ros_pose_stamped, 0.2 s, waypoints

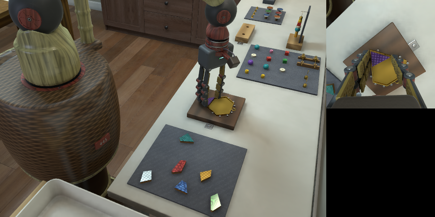R 399 300 46, 0 0 -100, 39 92 0, 48. Camera 742 -411 640, -46 61 -64, 80 60 0
pose: {position: {x: 0.3991, y: 0.3000, z: 0.0457}, orientation: {x: -0.200, y: -0.980, z: 0.000, w: 0.000}}
gripper: {position: 0.0481}

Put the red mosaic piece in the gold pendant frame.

pose: {position: {x: 0.3992, y: 0.3002, z: 0.0484}, orientation: {x: -0.204, y: -0.979, z: -0.004, w: 0.001}}
